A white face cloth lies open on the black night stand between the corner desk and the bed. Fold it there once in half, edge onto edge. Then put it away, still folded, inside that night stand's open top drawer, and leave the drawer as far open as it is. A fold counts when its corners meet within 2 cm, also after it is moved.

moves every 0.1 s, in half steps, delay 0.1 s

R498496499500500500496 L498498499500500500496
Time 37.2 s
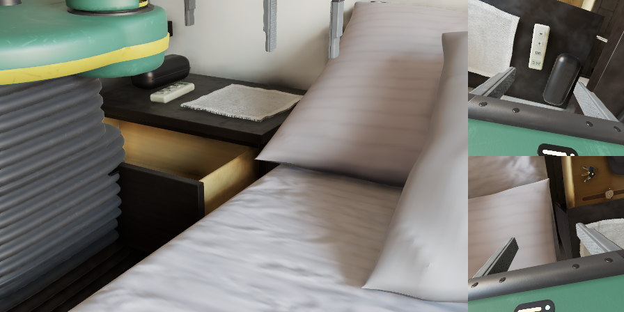C521 R532560533500600500413500549110e480435516 L464561622500600500413500549110e412450580

R495500503500496500500 L500500494500504500500
R489504507501488498489 L502504486500512500492
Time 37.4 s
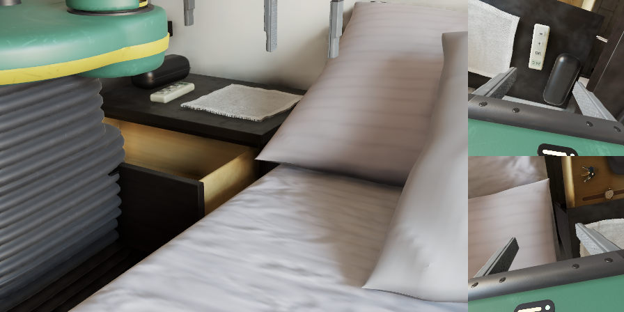C521 R532560533500600500413500549106e480435516 L464561622500600500413500550106e412450580

R483510514501478498500 L505508476502522501500
R479512521501470498492 L508512467502532501492
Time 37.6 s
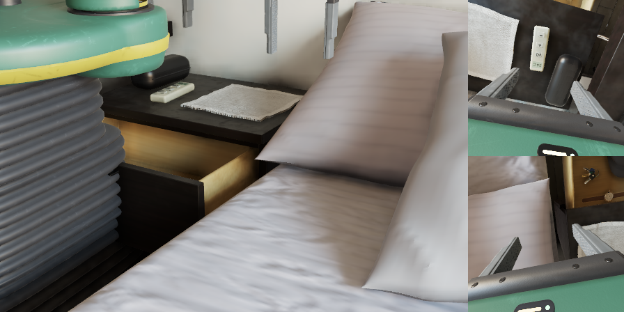C521 R531561534500600500410500544097e480435516 L464561620500600500416500554098e412450580

R474516523501466498500 L510514461502536499500
R474518523501464496492 L510516461502538499493
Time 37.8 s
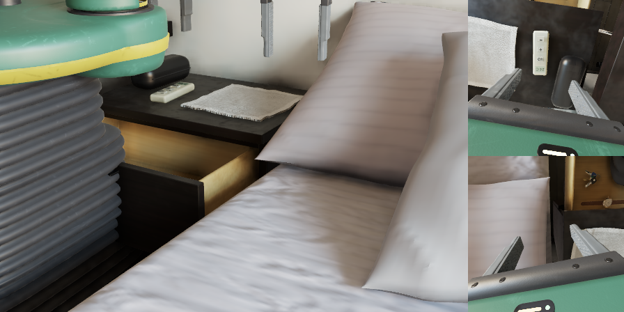C521 R529563536501600500406501533089e480435517 L466563616500600501423499564090e413450579

R474518523501462496500 L510514461502538501500
R474518523501462498491 L510514461502538501493
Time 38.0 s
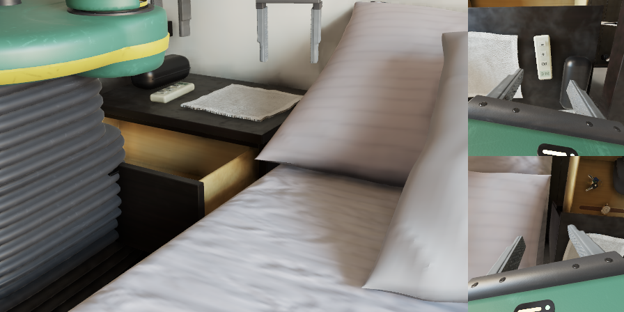C521 R527565539502600500402502520081e480436517 L467565612500600502433499574083e413450578

R476516524501462498500 L512516462502538501500
R476516524501462498492 L509516463502538501492
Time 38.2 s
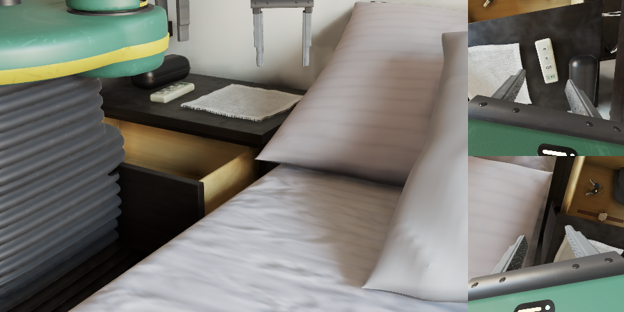C521 R524567541503600501400503506072e481436518 L468567608500600503444498583076e414450577

R476516524501464498500 L509514463502538499500e504504501
R477516522501464496492 L509514463502538499493e502504507
